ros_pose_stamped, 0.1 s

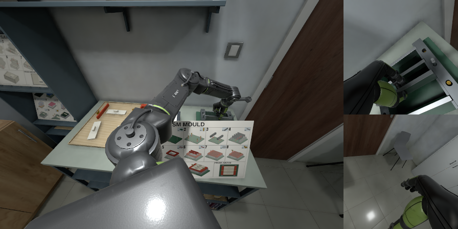R 331 -379 1210, 0 0 -100, 100 1 0, 96, tips 15 -12 123, 21 106 124, 4 106 125, -13 107 122, -28 104 102. L 577 449 889, -15 -20 -97, -46 -86 25, 5, tips 14 -37 124, 24 -56 126, 6 -57 125, -10 -43 56, -22 -42 51. Base. Head 66 43. Camera 57 76 1433, 30 67 -68, 91 -41 0
right_pose: {position: {x: 0.3312, y: -0.3788, z: 1.2103}, orientation: {x: 0.704, y: 0.710, z: 0.001, w: 0.001}}
right_gripper: {position: 0.0960}
right_thumb: {thumb_x: 0.0150, thumb_y: -0.0121, thumb_z: 0.1231}
right_index: {index_x: 0.0211, index_y: 0.1057, index_z: 0.1242}
right_middle: {middle_x: 0.0040, middle_y: 0.1063, middle_z: 0.1253}
right_ring: {ring_x: -0.0125, ring_y: 0.1067, ring_z: 0.1216}
right_little: {little_x: -0.0281, little_y: 0.1044, little_z: 0.1022}
left_pose: {position: {x: 0.5768, y: 0.4486, z: 0.8890}, orientation: {x: 0.962, y: -0.243, z: -0.051, w: 0.116}}
left_gripper: {position: 0.0047}
left_thumb: {thumb_x: 0.0144, thumb_y: -0.0367, thumb_z: 0.1245}
left_index: {index_x: 0.0236, index_y: -0.0559, index_z: 0.1264}
left_middle: {middle_x: 0.0062, middle_y: -0.0570, middle_z: 0.1252}
left_ring: {ring_x: -0.0099, ring_y: -0.0431, ring_z: 0.0561}
left_little: {little_x: -0.0220, little_y: -0.0416, little_z: 0.0507}
base: {forward: 0.0000, left: 0.0000, turn_left: 0.000}
head: {pan: 1.150, tilt: 0.752}

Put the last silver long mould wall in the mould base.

right_pose: {position: {x: 0.3310, y: -0.3790, z: 1.2103}, orientation: {x: 0.704, y: 0.710, z: 0.002, w: 0.001}}
right_thumb: {thumb_x: 0.0149, thumb_y: -0.0120, thumb_z: 0.1231}
left_pose: {position: {x: 0.5776, y: 0.4496, z: 0.8885}, orientation: {x: 0.960, y: -0.254, z: -0.046, w: 0.108}}
left_gripper: {position: 0.0000}
left_thumb: {thumb_x: 0.0180, thumb_y: -0.0562, thumb_z: 0.1173}
left_index: {index_x: 0.0208, index_y: -0.0425, index_z: 0.1212}
left_middle: {middle_x: 0.0055, middle_y: -0.0472, middle_z: 0.1203}
left_ring: {ring_x: -0.0100, ring_y: -0.0433, ring_z: 0.0560}
left_little: {little_x: -0.0217, little_y: -0.0416, little_z: 0.0506}
base: {forward: 0.0002, left: -0.0001, turn_left: 0.000}
